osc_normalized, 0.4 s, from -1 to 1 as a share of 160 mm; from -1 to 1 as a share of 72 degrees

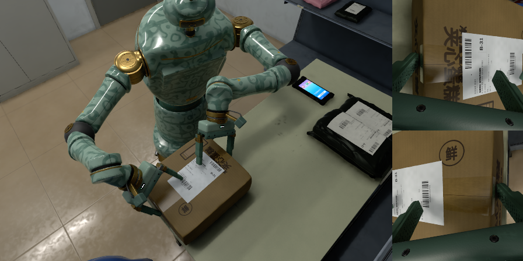R 673 -295 860, 27 55 -79, 44 -80 -41, 110. L 624 -114 862, 52 -33 -79, 4 -91 41, 110. Camera 981 -313 1569, -55 22 -81, 42 90 -4

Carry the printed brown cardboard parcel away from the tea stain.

[0.051, 0.042, 0.293, 0.000, 0.000, 0.000, -1.00, 0.048, 0.047, 0.295, 0.000, 0.000, 0.000, -1.00]
